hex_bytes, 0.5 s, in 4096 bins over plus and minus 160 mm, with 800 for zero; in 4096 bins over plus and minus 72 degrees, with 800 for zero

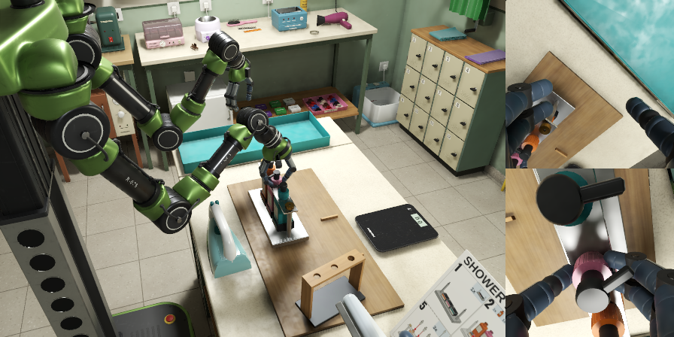R 51 837 1073, 1 100 0, -99 1 -11, 24, tips 0 -20 145, 12 21 146, -12 21 146. L -63 703 1354, 0 100 0, 58 0 81, 69, tips 0 44 146, 12 -43 147, -12 -43 147. Base. Camera 1006, -2 59 81, 100 3 0

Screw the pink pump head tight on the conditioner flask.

8058018018007FA982ECF80080080080080080080080080080080080080080080071C800800800800800800800800800800800800
